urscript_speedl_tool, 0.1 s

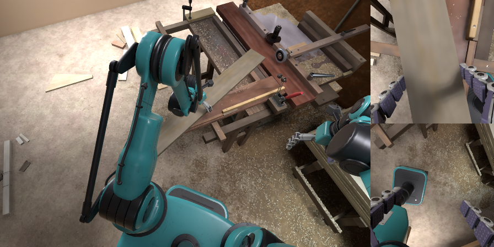R 397 625 209, 0 100 0, 93 0 -37, 116. L 79 876 558, 22 95 23, 71 0 -70, 104. Camera 1766, 0 89 45, 100 0 0

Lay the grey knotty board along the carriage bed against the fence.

speedl(in_tool([0.000, 0.000, 0.000, 0.00, 0.00, 0.00]), a=5) # right
rq_move(0) # right
speedl(in_tool([0.013, -0.021, 0.027, -0.13, 0.03, 0.57]), a=5) # left
rq_move(46) # left
